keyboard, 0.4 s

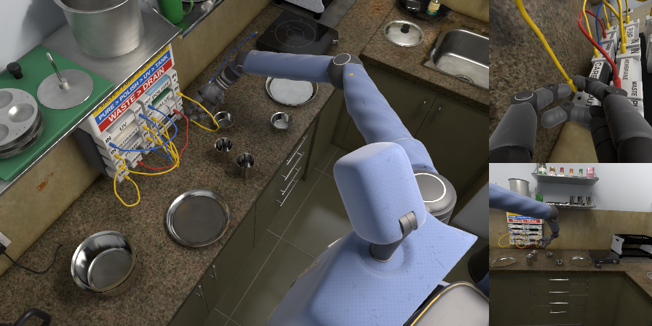R -220 1370 1144, -68 57 -45, -62 -78 -6, 0, tips 0 -10 169, 15 12 178, -15 -25 119. Base. Camera 1502, 0 83 55, 100 0 0

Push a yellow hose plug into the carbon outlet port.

> a11 f1 w9 e1 j1
